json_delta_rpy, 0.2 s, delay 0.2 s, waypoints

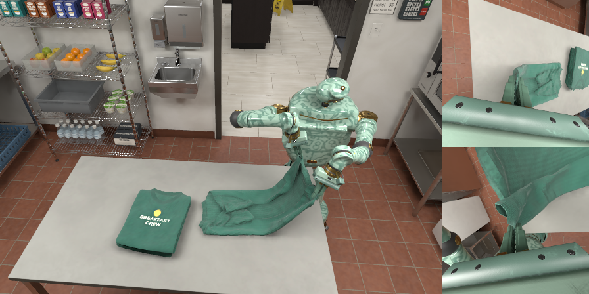R 450 -135 283, 0 38 -92, 0 -92 -38, 4. L 680 -74 256, 35 -37 -86, -15 -93 34, 6. Base. Camera 1588 -345 1297, -74 -11 -66, -15 99 0

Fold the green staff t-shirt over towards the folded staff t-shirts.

{"right": {"position": {"x": -0.2, "y": 0.0, "z": 0.3}, "grip": 0.02}, "left": {"position": {"x": -0.4, "y": 0.6, "z": -0.2}, "rotation": {"roll": 0.1, "pitch": -0.1, "yaw": 0.0}, "grip": 0.04}, "base": {"forward": 1.6, "left": -27.3, "turn_left": 0.0}}
